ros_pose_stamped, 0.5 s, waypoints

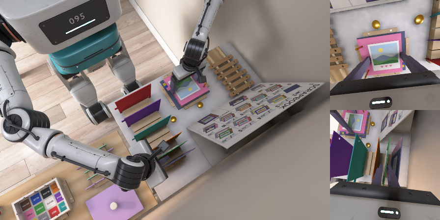R 606 7 127, -3 42 -91, 100 -6 -6, 17. L 395 273 31, 0 0 -100, -5 -100 0, 116. Base. Camera 664 -62 859, -25 22 -94, 57 82 4
right_pose: {position: {x: 0.6058, y: 0.0067, z: 0.1267}, orientation: {x: -0.714, y: -0.666, z: -0.137, w: 0.167}}
right_gripper: {position: 0.0169}
left_pose: {position: {x: 0.3947, y: 0.2730, z: 0.0311}, orientation: {x: 1.000, y: -0.023, z: -0.002, w: 0.001}}
left_gripper: {position: 0.1158}
base: {forward: 0.0000, left: 0.0000, turn_left: 0.000}

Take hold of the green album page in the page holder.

right_pose: {position: {x: 0.6058, y: 0.0067, z: 0.1268}, orientation: {x: -0.714, y: -0.666, z: -0.137, w: 0.167}}
right_gripper: {position: 0.0000}
left_pose: {position: {x: 0.3947, y: 0.2729, z: 0.0313}, orientation: {x: 1.000, y: -0.023, z: -0.002, w: 0.001}}
base: {forward: -0.0002, left: 0.0000, turn_left: 0.000}
